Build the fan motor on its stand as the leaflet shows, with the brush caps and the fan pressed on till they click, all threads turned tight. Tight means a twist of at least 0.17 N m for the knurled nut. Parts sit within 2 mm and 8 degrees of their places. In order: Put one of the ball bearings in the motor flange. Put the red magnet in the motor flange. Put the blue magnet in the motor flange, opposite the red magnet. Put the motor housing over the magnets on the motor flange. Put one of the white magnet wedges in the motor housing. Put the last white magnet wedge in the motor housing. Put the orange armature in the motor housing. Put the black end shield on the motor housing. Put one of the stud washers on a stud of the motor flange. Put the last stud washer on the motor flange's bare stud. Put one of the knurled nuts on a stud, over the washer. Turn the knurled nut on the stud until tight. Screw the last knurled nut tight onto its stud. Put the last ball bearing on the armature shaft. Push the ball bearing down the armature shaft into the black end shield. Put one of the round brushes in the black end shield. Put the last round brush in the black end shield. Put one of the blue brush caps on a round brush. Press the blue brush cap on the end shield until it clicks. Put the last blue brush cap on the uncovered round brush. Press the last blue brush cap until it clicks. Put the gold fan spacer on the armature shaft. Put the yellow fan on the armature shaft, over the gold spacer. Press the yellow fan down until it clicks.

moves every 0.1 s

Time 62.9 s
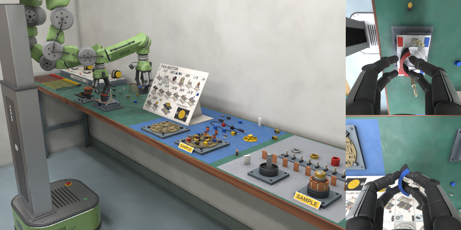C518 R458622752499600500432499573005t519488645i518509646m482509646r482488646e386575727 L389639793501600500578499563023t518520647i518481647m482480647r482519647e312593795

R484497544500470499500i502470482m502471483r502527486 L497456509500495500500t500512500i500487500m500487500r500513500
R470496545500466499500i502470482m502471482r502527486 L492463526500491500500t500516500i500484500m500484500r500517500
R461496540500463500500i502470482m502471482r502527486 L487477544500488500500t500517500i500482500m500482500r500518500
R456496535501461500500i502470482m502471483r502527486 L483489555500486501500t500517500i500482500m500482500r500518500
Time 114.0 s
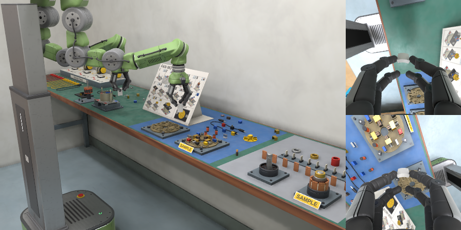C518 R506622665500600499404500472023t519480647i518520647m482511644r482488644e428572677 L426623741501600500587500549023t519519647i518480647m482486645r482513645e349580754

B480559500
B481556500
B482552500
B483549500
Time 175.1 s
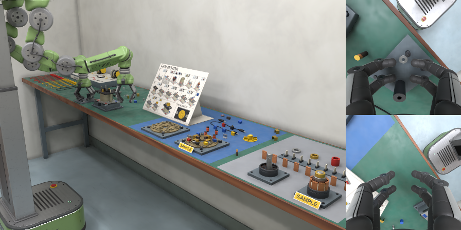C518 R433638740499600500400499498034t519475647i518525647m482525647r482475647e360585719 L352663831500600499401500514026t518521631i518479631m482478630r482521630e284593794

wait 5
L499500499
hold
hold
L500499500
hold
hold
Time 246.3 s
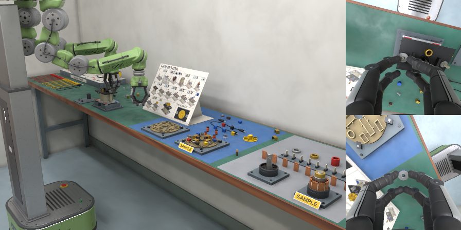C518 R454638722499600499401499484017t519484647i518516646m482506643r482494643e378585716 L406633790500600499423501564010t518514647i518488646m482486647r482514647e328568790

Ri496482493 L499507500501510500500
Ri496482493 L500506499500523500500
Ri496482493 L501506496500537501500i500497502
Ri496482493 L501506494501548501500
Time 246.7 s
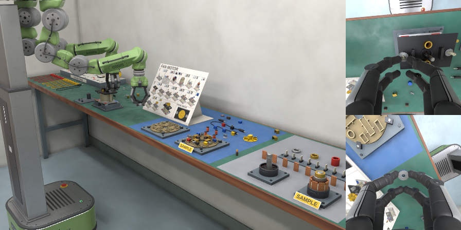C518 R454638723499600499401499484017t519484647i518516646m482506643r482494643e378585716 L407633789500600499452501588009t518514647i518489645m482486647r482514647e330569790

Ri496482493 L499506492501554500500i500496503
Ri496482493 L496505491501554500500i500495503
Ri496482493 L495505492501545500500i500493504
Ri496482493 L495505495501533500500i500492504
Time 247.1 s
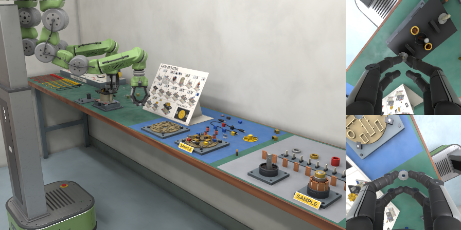C518 R454638722499600499401499484017t519484647i518516646m482506643r482494643e378585716 L408633786500600500517500599007t518514647i518490644m482486647r482514647e330572788

Ri496482493 L495505498500519501500i500491505
Ri496482493 Li500490505
Ri496482493 Li500489505
Ri496482493 Li500488505
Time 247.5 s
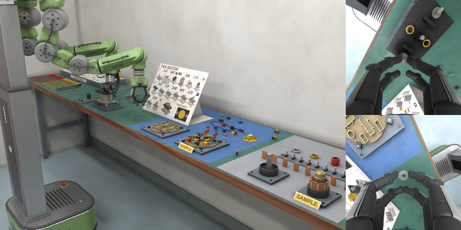C518 R454638723499600499401499484017t519484647i518516646m482506643r482494643e378585716 L407633786499600500527501596008t518514647i518490645m482486647r482514647e331573788

Ri496482493 Li500487505
Ri496482493 Lt500502500i500484505m500497500r500503500
Ri496482493 L497502500t500507500i500479505m500493500r500507500
Ri496482493 L497499499t500506500i500477505
Ri496482493 L496502499i500476504
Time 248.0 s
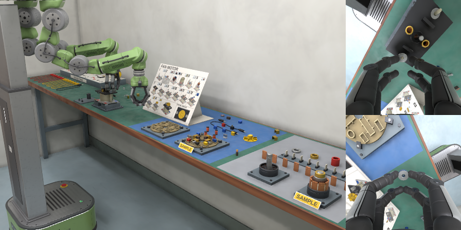C518 R454638723499600499401499484017t519484647i518516646m482506643r482494643e378585716 L407633786499600500527500596018t518518647i518484647m482482647r482518647e331572788

Ri496482493 L497505499i500495500
Ri496482493 L498506500i500508497
Ri496482493 L499505500i500511497
Ri496482493 L499504501i500508498
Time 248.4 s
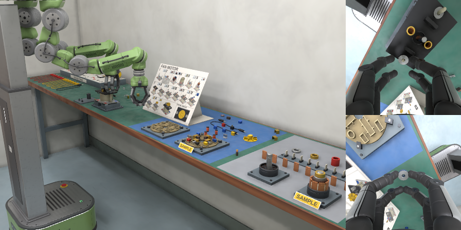C518 R454638722499600499401499484017t519484647i518516646m482506643r482494643e378585716 L407635786499600500528500596028t518520647i518475647m482480647r482520647e330574788

Ri496482493
Ri496482493
Ri496482493 Lt500497500i500503500m500503500r500497500
Ri496482493 Lt500495500i500505500m500505500r500495500
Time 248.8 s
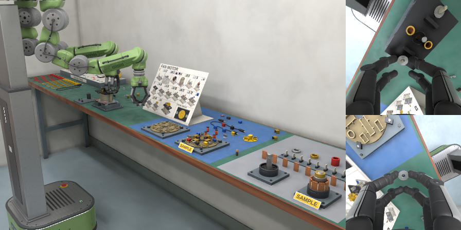C518 R454638723499600499401499484017t519484647i518516646m482506643r482494643e378585716 L407636786499600500528500596022t518519647i518480647m482481647r482519647e330574788

Ri496482493 Lt500495500i500505500m500505500r500495500
Ri496482493 Lt500495500i500501500m500505500r500495500
Ri496482493 Lt501500500m500505500r500495500
Ri496482493 Lm500505500r500495500
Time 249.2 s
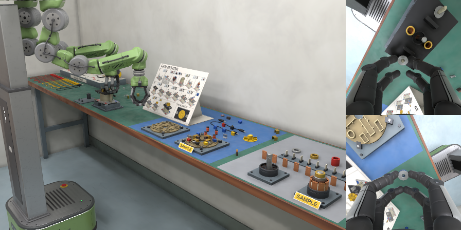C518 R454638723499600499401499484017t519484647i518516646m482506643r482494643e378585716 L407636786499600500528500596020t518516647i518480647m482487647r482513647e330574788

Ri496482493 Lt500492497i500512496m500509496r500491496
Ri496482493 Lt500482492i500527488m500521488r500478488
Ri496482493 Lm500519490
Ri496482493 L498499500i500524490m500514493r500486493
Ri496482493 Lm500513494
Ri496482493
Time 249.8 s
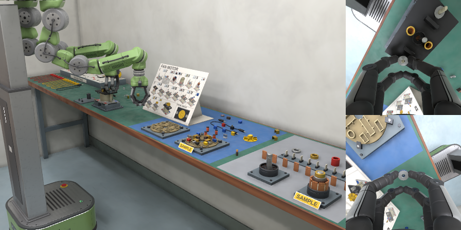C518 R454638723499600499401499484017t519484647i518516646m482506643r482494643e378585716 L407636786499600500528500596016t519514646i518482647m482494643r482505643e330574788

Ri496482493
Ri496482493 Lt500488495i500518493m500510495r500490495
Ri496482493 Lt500496498i500506498m500504498r500497498
Ri496482493 Lt500501500i500499500m500499500r500501500
Ri496482493 Lt500501500i500499500m500499500r500501500
Ri496482493 Lt500502500i500498500m500498500r500501500
Ri496482493 Lt500502500i500498500m500498500r500502500
Ri496482493 Lt500504500i500496500m500496500r500504500
Ri496482493 Lt500505500i500498500r500503500
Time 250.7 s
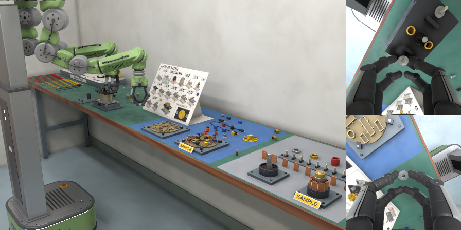C518 R454638722499600499401499484017t519484647i518516646m482506643r482494643e378585716 L407636786499600500528500596023t518518646i518478647m482490643r482510644e330574788

Ri496482493 Li500501500
Ri496482493 Lt501504500
Ri496482493 Lt501504501
Ri496482493
Ri496482493
Ri496482493
Ri496482493
Ri496482493
Ri496482493
Ri496482493
Ri496482493 L498499500500504500500t500502501
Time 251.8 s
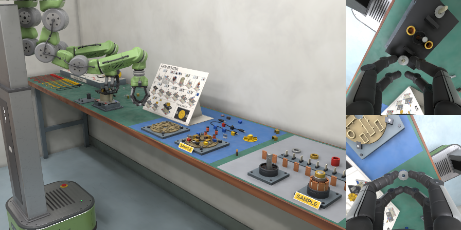C518 R454638722499600499401499484017t519484647i518516646m482506643r482494643e378585716 L407636786499600500528500596025t519521646i518480647m482489644r482511644e330574788

Ri496482493 L498499499500508500500
Ri496482493 L498499498500509499500
Ri496482493 L498500498500509499500t500501500
Ri496482493 Lt500499500
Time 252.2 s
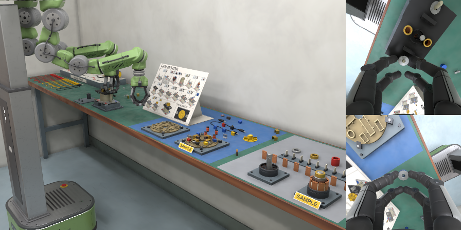C518 R454638723499600499401499484017t519484647i518516646m482506643r482494643e378585716 L406636785500600500539500592027t519522647i518480647m482489644r482511644e329575788

Ri496482493 L499499500500502500500t500498500m500495502r500506502
Ri496482493 Lm500493502r500508502
Ri496482493 Lt500494500i500506500m500499503r500500503
Ri496482493 Lt500494500r500498502
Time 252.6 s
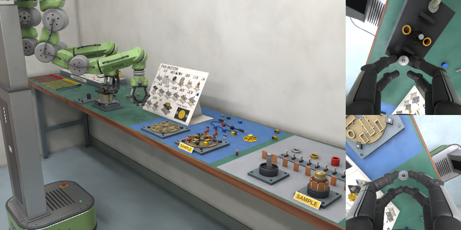C518 R454638723499600499401499484017t519484647i518516646m482506643r482494643e378585716 L406636785499600500541500591022t519519647i518481647m482484646r482516646e329575788

Ri496482493 Lt500494500i500506500m500503501
Ri496482493 Lt500499499i500501499m500505500r500496500
Ri496482493 Lt500486494i500520491m500517492r500483492
Ri496482493 Lt500474487i500536480m500532481r500468480
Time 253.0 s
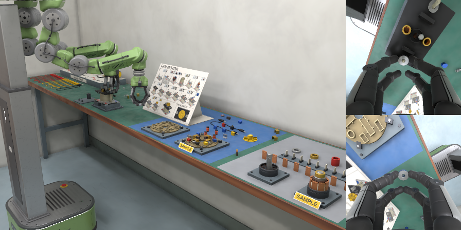C518 R454638723499600499401499484017t519484647i518516646m482506643r482494643e378585716 L406636785499600500541500591017t519516647i518483647m482492645r482508645e329575788

Ri496482493 Lt500466480i500546469m500537471r500462470
Ri496482493 Lm500534475r500466474
Ri496482493 Lr500466475
Ri496482493
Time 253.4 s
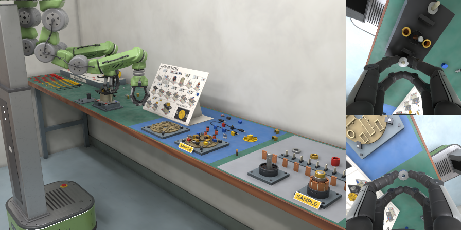C518 R454638723499600499401499484017t519484647i518516646m482506643r482494643e378585716 L406636785499600500541500591012t519514646i518485646m482495643r482504643e329575788

Ri496482493
Ri496482493
Ri496482493
Ri496482493 L500498498500503499500
Ri496482493 L500498497500510499500
Ri496482493 L499498496500520500500
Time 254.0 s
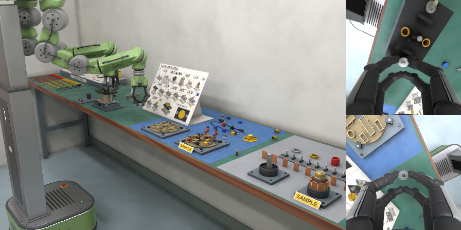C518 R454638723499600499401499484017t519484647i518516646m482506643r482494643e378585716 L406636785499600500547500588011t520513646i518486646m482495643r482504643e329575788

Ri496482493 L498498495500529500500
Ri496482493 L498497495500530499500
Ri496482493 L499498495500525499500
Ri496482493 L499498495500517500500
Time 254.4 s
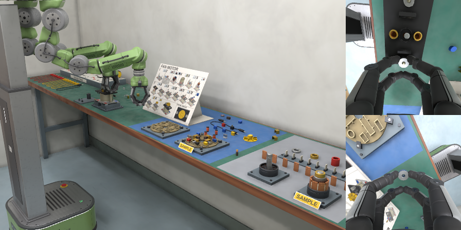C518 R454638723499600499401499484017t519484647i518516646m482506643r482494643e378585716 L405636784499600501576500565010t520513645i518486646m482495643r482504643e328577787

Ri496482493 L500497496
Ri496482493
Ri496482493 L501497497499501499500t497470482i501542471
Ri496482493
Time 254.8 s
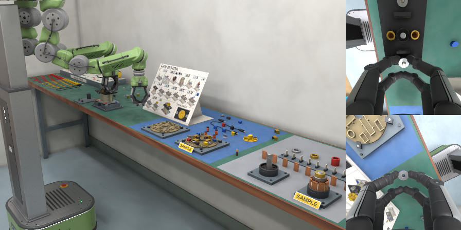C518 R454638723499600499401499484017t519484647i518516646m482506643r482494643e378585716 L404636784499600501581500559010t520513645i518486646m482495643r482504643e328577787

Ri496482493
Ri496482493 L501498496500504499500
Ri496482493 L500498495500511499500
Ri496482493 L498497494500520500500t499470482i501542471
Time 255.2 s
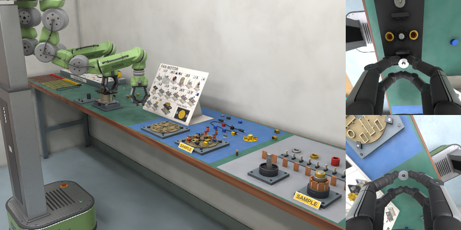C518 R454638723499600499401499484017t519484647i518516646m482506643r482494643e378585716 L404636784499600501584500554010t519513645i518487646m482495643r482504643e328577787

Ri496482493 L497497493499528500500i501542471
Ri496482493 L498498493499529500500i500536475
Ri496482493 L499497492499525499500
Ri496482493 L499498493499518499500
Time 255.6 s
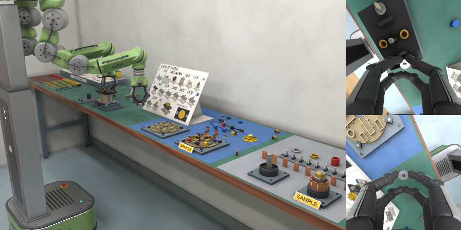C518 R454638723500600499401499484017t519484647i518516646m482506643r482494643e378585716 L403636784499600501598501521003t523510645i518492644m482495643r482504643e326579787

Ri496482493
Ri496482493
Ri496482493
Ri496482493
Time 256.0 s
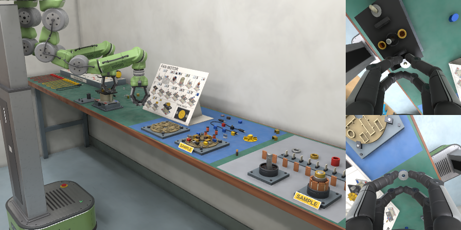C518 R454638723499600499401499484017t519484647i518516646m482506643r482494643e378585716 L402636784499600500599501516002t524510645i518492644m482495643r482504643e326579787

Ri496482493 L499499499500500500500
Ri496482493
Ri496482493
Ri496482493 L500499498
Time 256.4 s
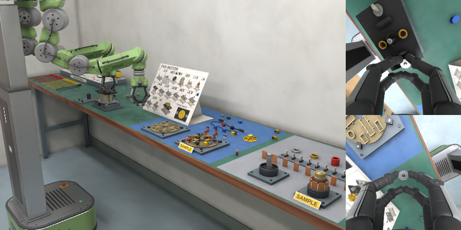C518 R454638722499600499401499484017t519484647i518516646m482506643r482494643e378585715 L402636784499600501598501519002t524510645i518492644m482495643r482504643e326579788

Ri496482493 L499499500500500500500
Ri496482493
Ri496482493 Lm500533476r500467475
Ri496482493 Lm500532476r500468475
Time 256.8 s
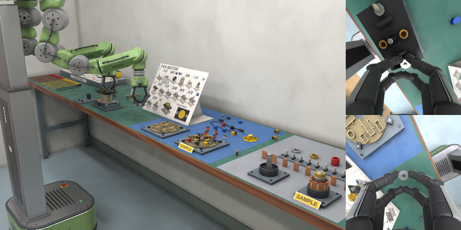C518 R454638722499600499401499484017t519484647i518516646m482506643r482494643e378585716 L402636784498600500598502521002t523510645i518492644m482495643r482504643e326579788

Ri496482493 L499499499500503499500t497479489i500527484m500523485r500477485
Ri496482493 L500499497500506499500t499494497i500509496m500505496r500495496
Ri496482493 L502498495500508499500t500501500i500499500m500496500r500504500
Ri496482493 L502498495500507499500t499501500i500499500m500495500r500505500
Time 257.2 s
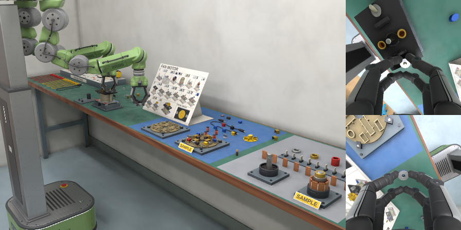C518 R454638723500600499401499484017t519484647i518516646m482506643r482494643e378585716 L402636784499600500599501515005t524511645i518490644m482493642r482507642e326579787

Ri496482493 Lt499502500i500499500m500495501r500505501
Ri496482493 Lt499502500i500499500
Ri496482493 Lt498505500i500496500m500494501r500506501
Ri496482493 Lt497507501i500494501m500493502r500508502
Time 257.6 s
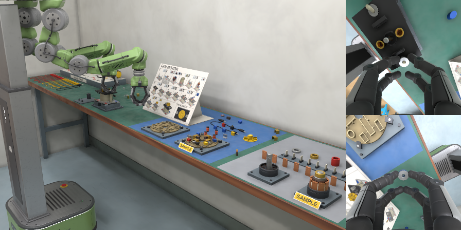C518 R454638723499600499401499484017t519484647i518516646m482506643r482494643e378585716 L403635783500600500599500513015t523517645i518485645m482487643r482513644e326579787

Ri496482493 Lt495506501i500493502m500493503r500508503
Ri496482493 Lt496504501i500494502m500495503
Ri496482493 Lt497500501
Ri496482493 Lt499499500i500499500
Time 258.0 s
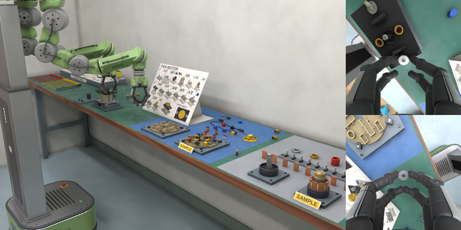C518 R454638722499600499401499484017t519484647i518516646m482506643r482494643e378585716 L403635782500600500599500513026t519521647i518479647m482481647r482519646e326579787

Ri496482493 Li500501500m500499500
Ri496482493
Ri496482493 Li500502500
Ri496482493
Ri496482493
Ri496482493 L499500500500498500500
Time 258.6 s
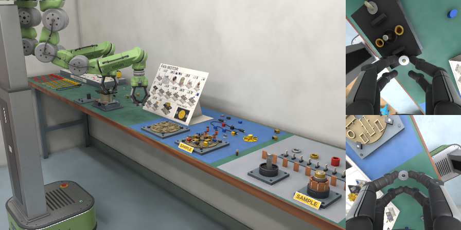C518 R454638723499600499401499484017t519484647i518516646m482506643r482494643e378585716 L403635783500600500599500513023t518520646i518481647m482480647r482519646e326579787

Ri496482493 L501499500500489500500
Ri496482493 L503499500500479500500
Ri496482493 L504499501500467500500
Ri496482493 L505499503501458500500
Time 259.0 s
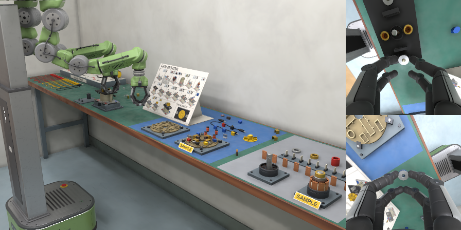C518 R454638723499600499401499484017t519484647i518516646m482506643r482494643e378585716 L405635783499600500588501548022t518520646i518481647m482480647r482519646e328578787

Ri496482493 L505499504501454499500i500499500
Ri496482493 L503500505500456499500
Ri496482493 L502499505500464500500
Ri496482493 L501499504500474500500t500497500i500504500m500503500r500498500
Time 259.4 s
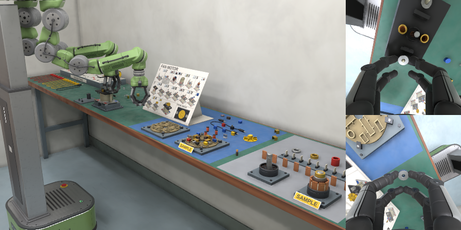C518 R454638723499600499401499484017t519484647i518516646m482506643r482494643e378585716 L406636785499600500552500585023t518520646i518480647m482480647r482519646e330575788

Ri496482493 L500499502500486500500t500496500i500505500m500505500r500496500
Ri496482493 Lt500496500i500505500m500505500
Ri496482493 Lt500498500i500500499m500505500r500496500
Ri496482493 Lt500501500i500499499m500505500r500496500
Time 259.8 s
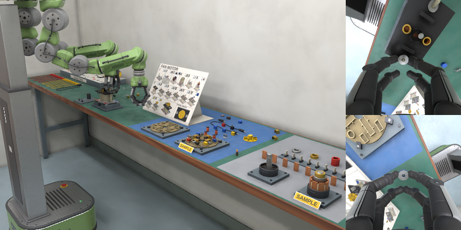C518 R454638723499600499401499484017t519484647i518516646m482506643r482494643e378585716 L407635785499600500541500591019t518517647i518482647m482486647r482515646e330574788

Ri496482493 Lm500505500r500496500
Ri496482493 Lr500496500
Ri496482493 Lt500492498i500511497m500509496r500491497
Ri496482493 Lt500480492i500527488m500524487r500477488
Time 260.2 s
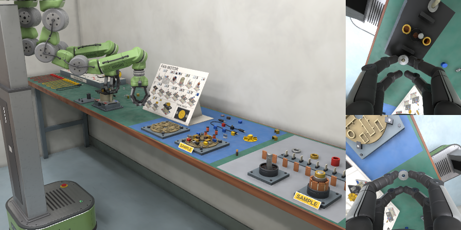C518 R454638723499600499401499484017t519484647i518516646m482506643r482494643e378585716 L407636785499600500541500591017t518516646i518483646m482494645r482508645e330574788

Ri496482493 Lt500472485i500539477m500534476r500466477
Ri496482493 Lt500471484i500540476m500532477r500468478
Ri496482493 Lt500471484i500540476r500468478
Ri496482493 Li500540475
Ri496482493
Ri496482493
Ri496482493
Ri496482493
Ri496482493 L499498499
Ri496482493
Ri496482493
Ri496482493
Ri496482493
Ri496482493
Ri496482493 L498498498500504499500
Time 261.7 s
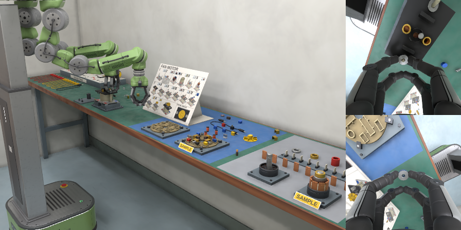C518 R454638723499600499401499484017t519484647i518516646m482506643r482494643e378585716 L407636785499600500541500591014t519515646i518484646m482496643r482505643e330574788

Ri496482493 L498498497500509499500
Ri496482493 L498498496500517500500
Ri496482493 L497498496500524500500
Ri496482493 L497498496500524500500
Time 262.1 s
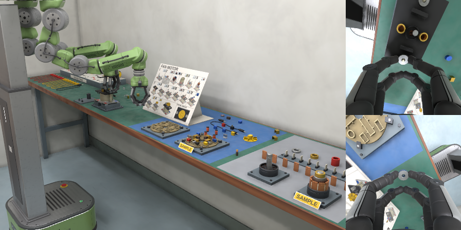C518 R454638723499600499401499484017t519484647i518516646m482506643r482494643e378585716 L406636784500600501560500580014t519515646i518484646m482496643r482505643e329575787

Ri496482493 L497498496500520500500
Ri496482493 L497498497500513500500
Ri496482493
Ri496482493
